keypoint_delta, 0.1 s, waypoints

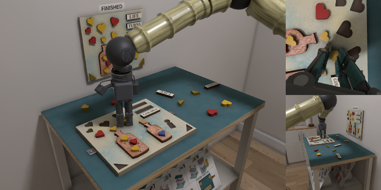R -70 444 660, -1 100 0, -17 0 98, 21. Base. Camera 477, -1 47 88, 100 2 0

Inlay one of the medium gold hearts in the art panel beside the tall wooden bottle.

R500501500502500490499500510 B500500500
